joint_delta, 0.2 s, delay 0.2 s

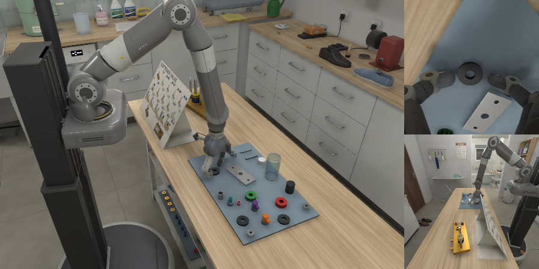R joints 0 48 -1 119 1 15 -59, 500 -13 23, 0 0 -100, 66 75 0, 52, tips 0 -39 161, 30 124 157, 0 36 163, -30 121 160. Torso joints 880. Base. Camera 268 -1061 936, 14 81 -57, 99 -17 0

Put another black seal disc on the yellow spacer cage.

R501515502496503486504499t500502499i500500500m500498499r500504496 B500500500
